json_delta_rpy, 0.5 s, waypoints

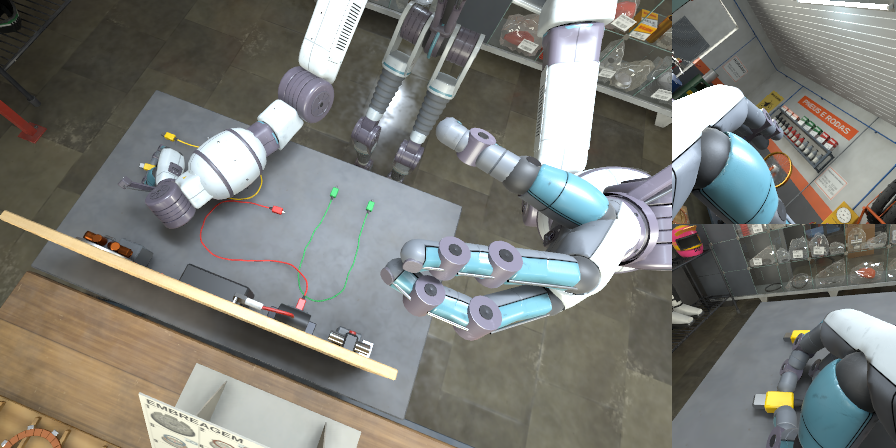R 723 -506 3, 12 -69 -71, -99 -16 -1, 3, tips 25 40 133, 31 72 136, 9 54 90. L 790 142 706, 9 -99 6, -95 -10 -30, 119, tips 21 13 152, 30 -130 154, 6 -130 154. Camera 933 110 935, -33 -9 -94, -48 87 8

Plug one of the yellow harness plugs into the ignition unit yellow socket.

{"right": {"position": {"x": 9.4, "y": 54.5, "z": 45.5}, "rotation": {"roll": 0.7, "pitch": 0.1, "yaw": 7.2}, "grip": 0.00, "thumb": {"thumb_x": 0.7, "thumb_y": 9.2, "thumb_z": -3.9}, "index": {"index_x": -2.4, "index_y": -8.6, "index_z": -4.7}, "middle": {"middle_x": 0.0, "middle_y": 0.2, "middle_z": -7.8}}, "left": {"position": {"x": -0.4, "y": 0.1, "z": 0.5}, "rotation": {"roll": 0.1, "pitch": 0.1, "yaw": 0.1}}}
